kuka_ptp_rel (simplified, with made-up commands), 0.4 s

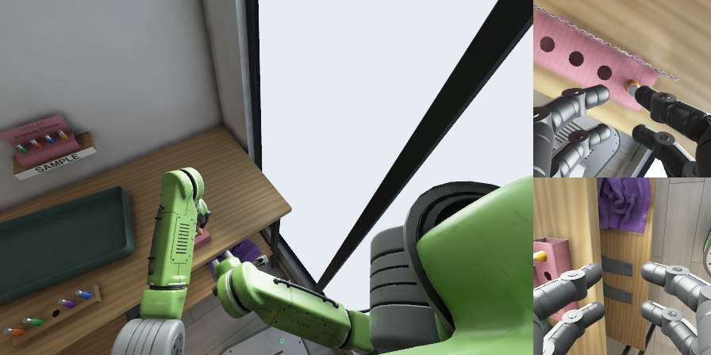R joints -51 -43 41 114 128 110 1, 326 -12 115, 44 9 -89, -88 -17 -45, 30, tips 19 -23 146, 18 23 147, -18 23 146, -18 -23 147. L joints -25 -10 59 59 124 130 -78, 501 43 122, 14 10 -98, 59 -81 0, 20, tips 18 17 147, 18 -18 147, -18 -17 146, -18 17 146. Torso joints 769. Base. Camera 101 -31 808, 56 -24 -79, -40 -92 0

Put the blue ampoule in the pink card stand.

R: PTP_REL {A1 0.18, A2 0.03, A3 -0.02, A4 -0.02, A5 0.14, A6 -0.07, A7 -0.11}
R: GRIP(30.1)
L: PTP_REL {A1 11.24, A2 -11.20, A3 6.44, A4 6.94, A5 0.35, A6 1.13, A7 -11.87}
L: GRIP(19.8)
